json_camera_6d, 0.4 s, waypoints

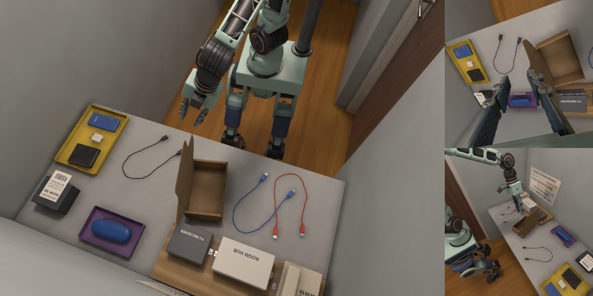R -99 -96 942, -31 40 86, 89 44 11, 36. Base. Camera 1173, -3 -44 -90
{"arm": {"position": [-0.099, -0.096, 0.942], "rotation": [0.336, -0.802, 0.493, 0.890, 0.442, 0.111], "gripper": 0.036}, "base": [0.000, 0.000, 0.000]}

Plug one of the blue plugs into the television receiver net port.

{"arm": {"position": [-0.088, -0.060, 0.948], "rotation": [-0.176, -0.961, 0.214, 0.884, -0.059, 0.464], "gripper": 0.036}, "base": [0.000, 0.000, 0.000]}
